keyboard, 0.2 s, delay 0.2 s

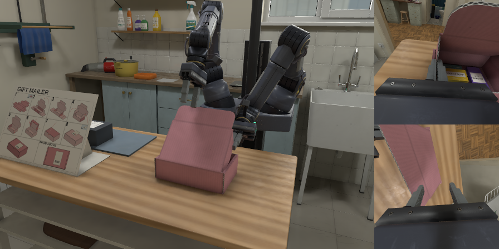R 10 238 961, -16 89 -43, -50 -45 -74, 60. L 161 381 915, -39 29 -87, -92 -2 40, 2. Base. Camera 498, 0 32 95, 100 -1 0

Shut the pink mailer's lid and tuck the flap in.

R> d5 f18 w12 L> w1 x2
